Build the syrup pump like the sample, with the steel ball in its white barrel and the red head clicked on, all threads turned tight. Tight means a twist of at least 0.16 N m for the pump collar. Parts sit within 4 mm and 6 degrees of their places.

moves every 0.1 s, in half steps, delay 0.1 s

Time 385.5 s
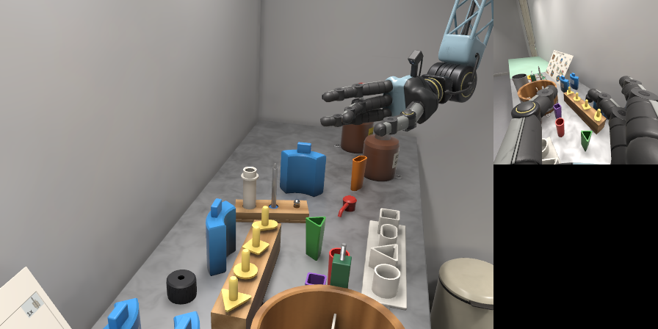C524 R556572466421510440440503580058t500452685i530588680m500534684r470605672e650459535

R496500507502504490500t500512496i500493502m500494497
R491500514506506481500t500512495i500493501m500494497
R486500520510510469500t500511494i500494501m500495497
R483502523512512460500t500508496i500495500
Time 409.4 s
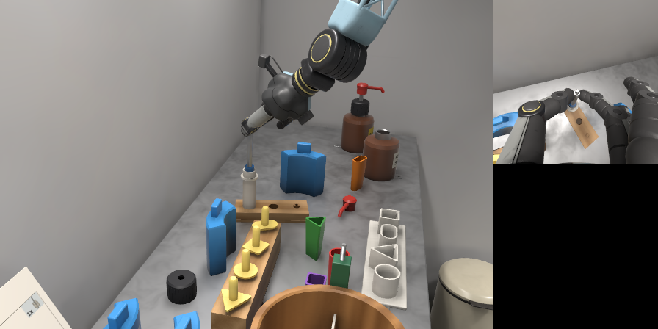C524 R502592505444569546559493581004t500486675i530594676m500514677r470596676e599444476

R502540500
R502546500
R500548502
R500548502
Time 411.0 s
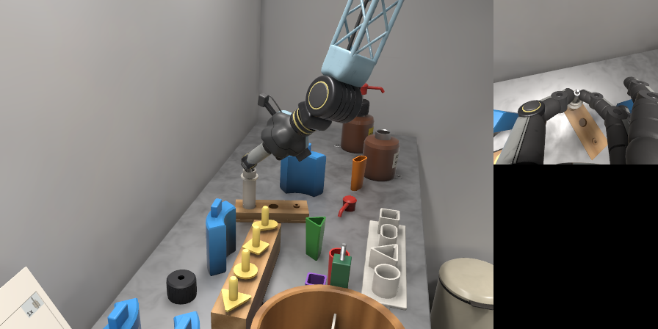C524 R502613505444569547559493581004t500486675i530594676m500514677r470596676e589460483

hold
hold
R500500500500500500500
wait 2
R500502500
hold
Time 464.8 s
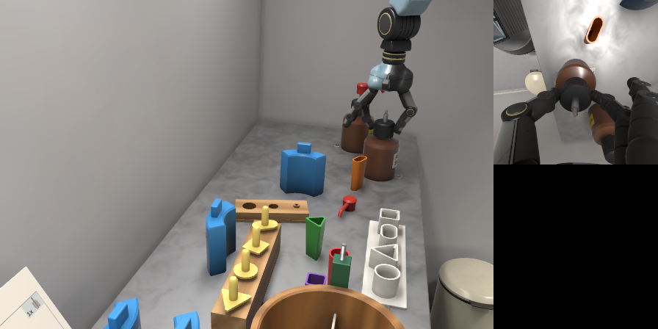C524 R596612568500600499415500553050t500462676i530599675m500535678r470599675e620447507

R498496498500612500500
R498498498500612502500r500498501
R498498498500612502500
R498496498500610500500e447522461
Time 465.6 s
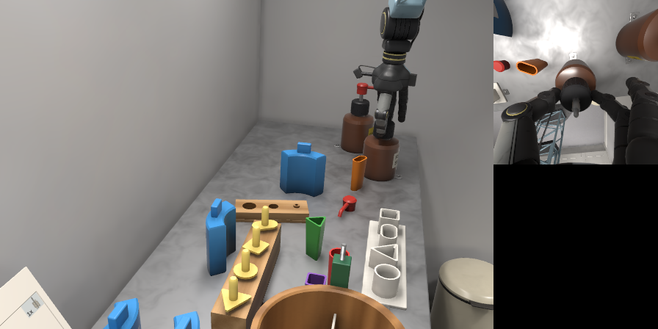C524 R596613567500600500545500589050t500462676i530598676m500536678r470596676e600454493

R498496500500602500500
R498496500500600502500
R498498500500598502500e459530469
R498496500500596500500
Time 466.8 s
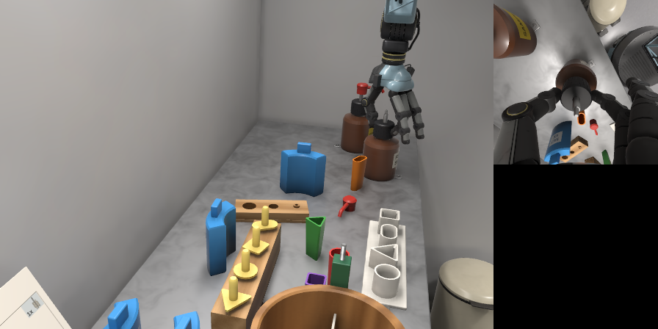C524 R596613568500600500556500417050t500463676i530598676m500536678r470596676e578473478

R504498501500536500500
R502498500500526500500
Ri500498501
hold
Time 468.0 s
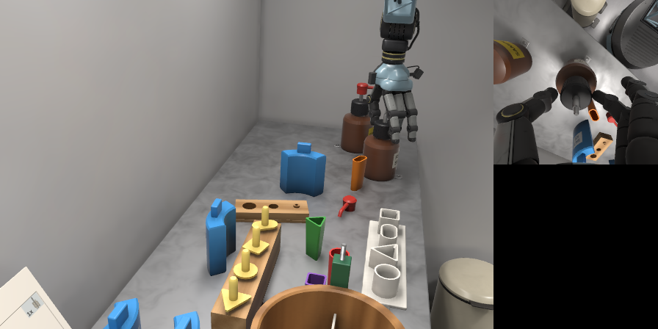C524 R596612568500600500531500405065t500454676i530589679m500542678r470603672e577475476

R500500498r500507496
Ri500497501r500507496
Ri500497501r500507496
Rr500507495
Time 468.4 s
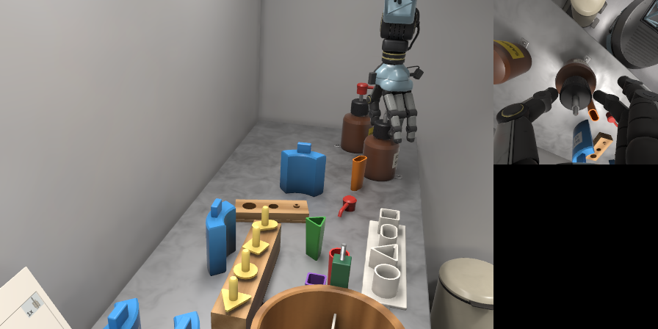C524 R596612567500600500531500405064t500455675i530584680m500543678r470612667e577475476

Rr500506495
Rr500506495
Ri500499500r500506495
R500498500i500495500r500507494
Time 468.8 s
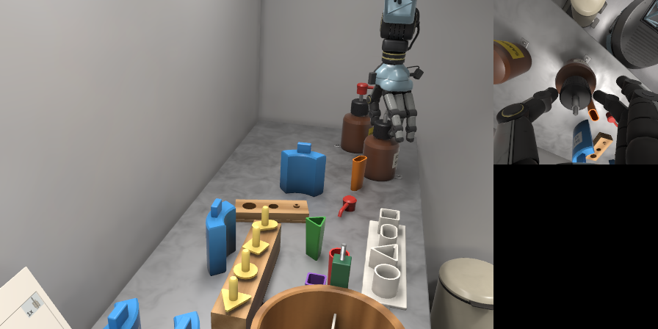C524 R596612567500600500531500405064t500455676i530583681m500543678r470619661e577475476

R500486500i500495500r500505496
R500468500i500494500
R500448500i500493500e506474479
R498432498500498500500i500493500e510466471
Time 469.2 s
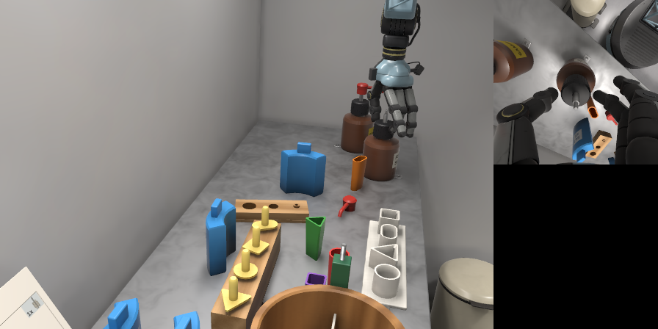C524 R596608567500600500531500405064t500455676i530576681m500543678r470625656e577473475

R494416491501486494500i500493500e509458455
R486410477504474489500i500493500e505456434
R467432450506462483500i500493499e495466405
R451468423508454481500i500493499e487484385
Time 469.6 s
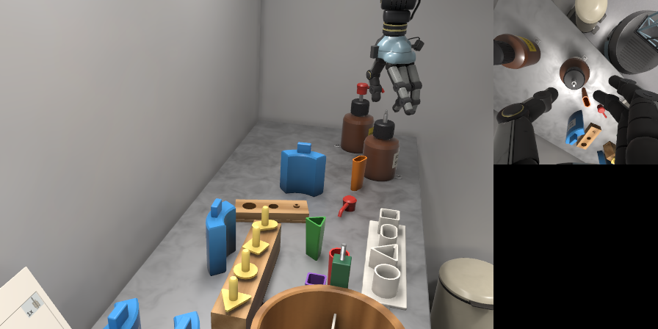C524 R594592565505600502542500409064t500455676i530567681m500543678r470625656e579465466

R441504408510448480500i500494499
R442528406513444478500i500493499
R445546411517444479500i500494498
R446558413518444481500i500495499
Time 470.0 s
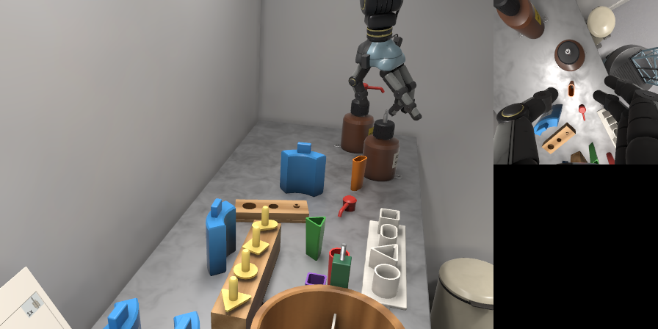C524 R584593547516598514573498431064t500455676i530559679m500543678r470625656e576463443

R450564416520444484500i500497499
R453566419521444486500
R456572424523444488500
R460576428522446490500
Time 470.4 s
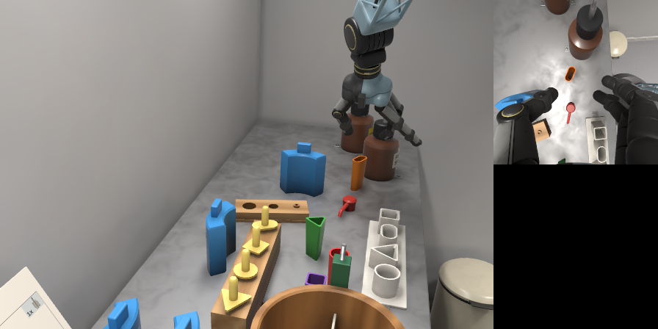C524 R574606531516593534593497465064t500455676i530555678m500543678r470625656e574468421

R466576438522450494500
R470574447519456496500
R480568459517464497500
R484562470512470500500
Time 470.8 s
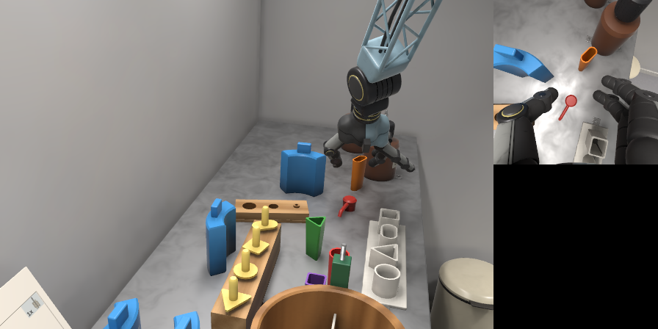C524 R567621519506586551600495498064t500455676i530554678m500543678r470625656e574471411

R491552482510476502500
R494544491508482502500
R497534493504490501500
R497524495
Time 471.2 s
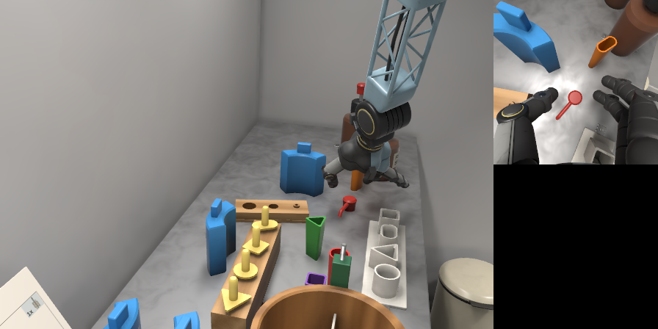C524 R565632515497582558599494513064t500455676i530554678m500543678r470625656e572471422

hold
R502504500
hold
R500500500
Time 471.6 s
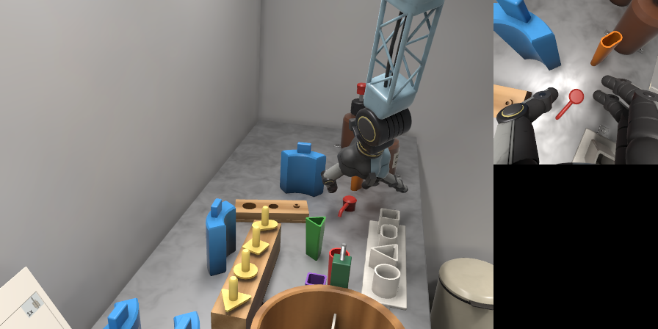C524 R565634515496582558599495514064t500455676i530554678m500543678r470625656e571473425

hold
hold
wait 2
R502514500
R504530499
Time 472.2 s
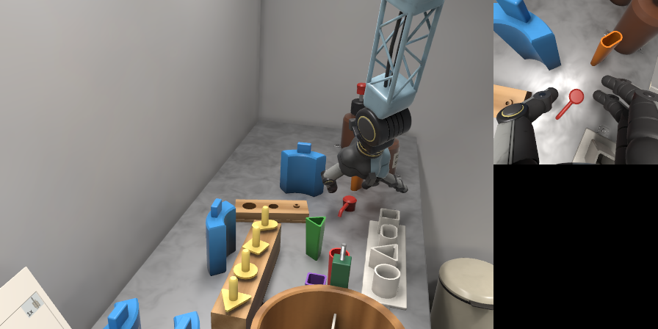C524 R565634515496582557599495514064t500455676i530554678m500543678r470625656e571473425

R506540499
R504540499
R502534498
R502528498
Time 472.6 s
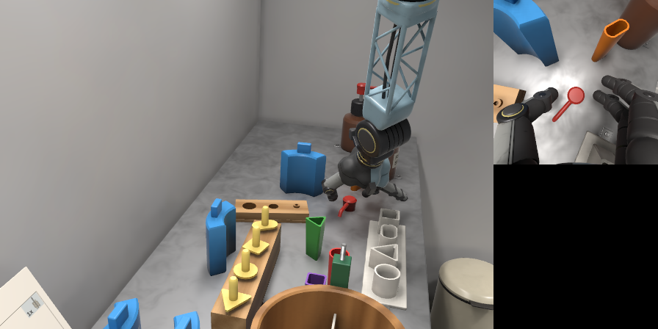C524 R565641515496582557599495513064t500455676i530554678m500543678r470625656e568477429

R500518498
R500512500
R500506502
hold
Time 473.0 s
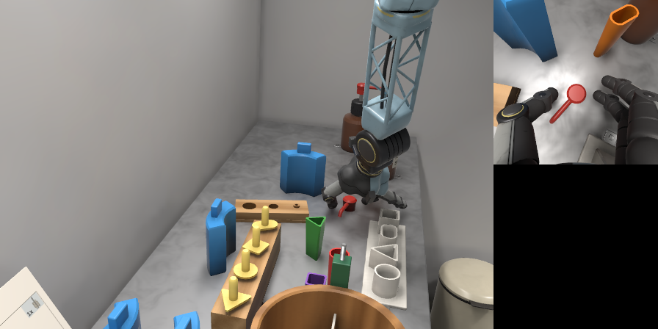C524 R566645514496582557599495514064t500455676i530554678m500543678r470625656e567481431

R500500500
hold
Rt500512500m500490500
Rt500518501m500489501
Rt500518500m500489500
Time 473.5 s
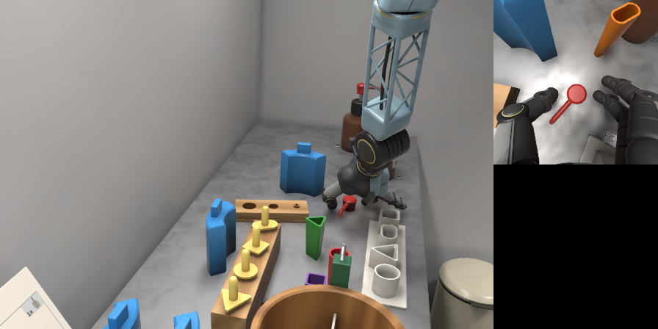C524 R566646515496582557599495514061t500457676i530554678m500542678r470625656e566481432

Rm500489500
Rm500489499
Rt500503500
Rt500503500m500493499
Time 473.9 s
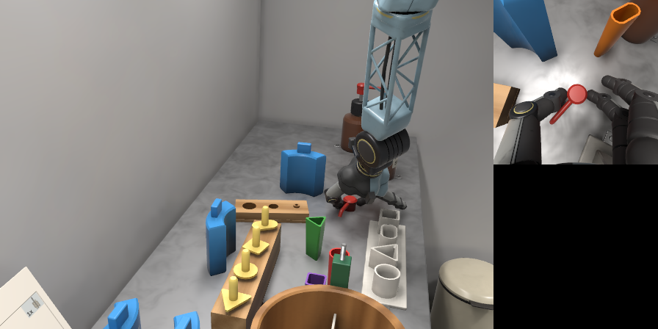C524 R566646515496582557599495514031t500473676i530554678m500528678r470625656e567481432

Rt500505500m500490499
Rt500507499m500488498
Rt500508498m500487497
Rt500510497m500485496
Rt500511496m500485495
hold
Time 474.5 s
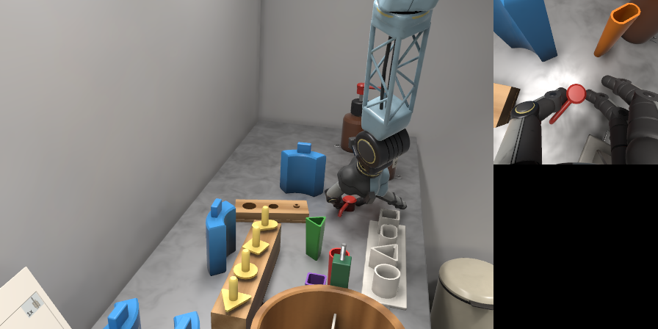C524 R566645515496582557599495514027t500474677i530554678m500525679r470625656e567481432

R500496500500498500500
R500480500500496498500
R502458502499494496500
R502434511494486489500
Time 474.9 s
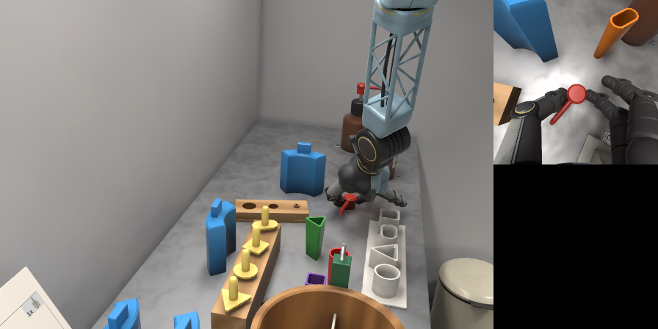C524 R565643515496582557599494515027t500475676i530554678m500525679r470625656e567480432

R505418524491474482500
R508408542489464475500
R513406556486458471500
R517408565484454470500
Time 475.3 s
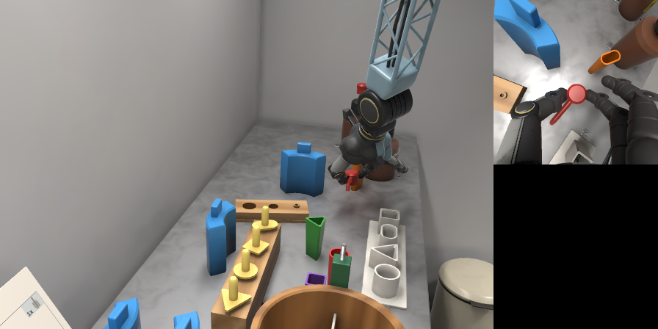C524 R566626520497586551592482535027t500475676i530554678m500525679r470625656e575465433

R520412571481452474500
R522422570482454478500
R524432564483458482500
R523442556482460488500e576440589
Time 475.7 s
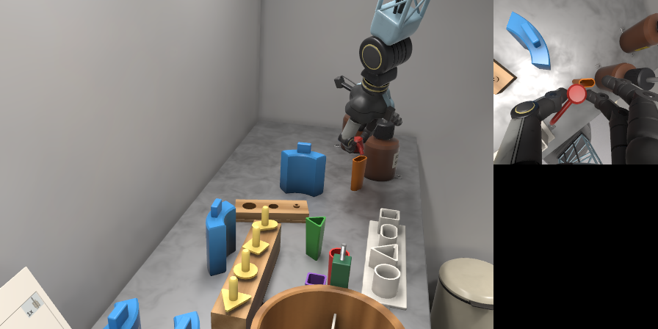C524 R571609534497592540571474566027t500475676i530554678m500525679r470625656e588448448

R524450552483464492500e578446587
R525456548484464497500e579454583
R525456548484466497500e577460575
R525460540486468499500e572468566
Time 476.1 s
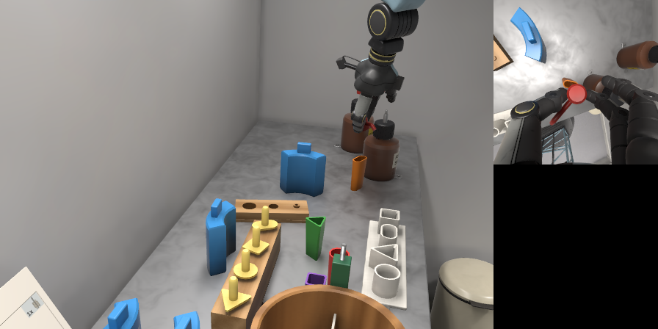C524 R575600544493596528550479584027t500475676i530554678m500525679r470625656e604437465

R525464540487468503500e573472564
R529468539487468505500e570478559
R529468539487468505500e563482554
R531468537488468508500e563484552
